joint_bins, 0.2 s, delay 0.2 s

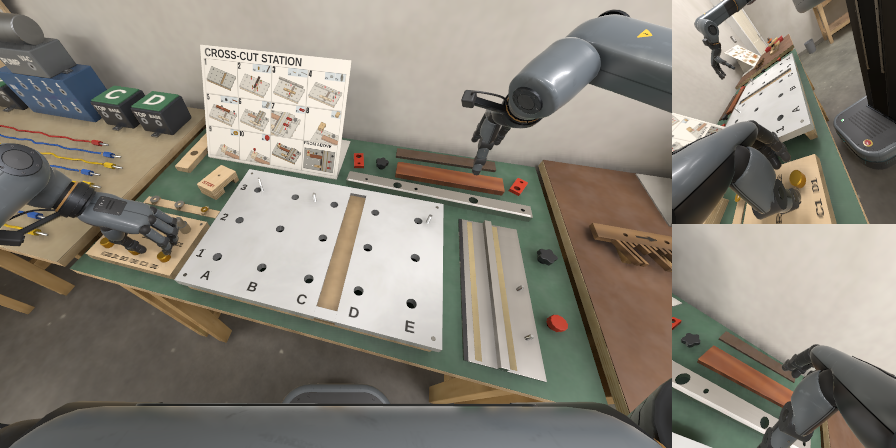R joints 75 89 -69 102 -110 68 -121, 592 -313 176, 0 -1 -100, 92 -38 0, 96, tips 17 -11 122, 29 104 124, 6 105 125, -18 106 121. L joints -9 75 11 111 112 -84 -69, 416 387 66, 0 0 -100, -10 100 0, 37, tips 17 -20 124, 26 -74 125, 6 -74 125, -15 -74 121. Torso joints 609. Base. Head 0 53. Camera 124 0 535, 60 0 -80, 0 -100 0

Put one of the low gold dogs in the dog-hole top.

128 128 128 128 128 128 128 255 128 128 128 128 128 128 128 128 128 128 128 128 128 126 124 127 125 130 126 71 128 128 128 128 128 128 128 128 128 128 128 128 128 128 128 128 128 128
